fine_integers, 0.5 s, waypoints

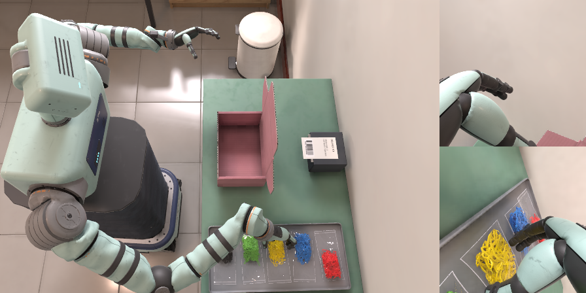R 621 -218 24, 4 -37 -93, 99 11 0, 59, tips 13 5 105, 18 75 106, 4 78 105. L 364 376 216, 72 -69 9, -66 -72 -20, 81, tips 13 10 103, 18 -89 104, 3 -89 105. Camera 440 -356 1152, -1 38 -93, 100 5 1
62071,-21779,2424,18875,21124,-3669,5917,1310,489,10491,1763,7535,10575,359,7798,10526,36374,37627,21623,16706,-8748,19833,8060,1268,1025,10334,1784,-8896,10429,340,-8945,10527

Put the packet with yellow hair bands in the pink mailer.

62068,-21831,1975,18876,21122,-3667,2967,1407,2499,10289,1762,6198,10476,363,6578,10406,36379,37622,21624,16710,-8764,19842,8060,1268,1024,10334,1784,-8896,10429,340,-8945,10527
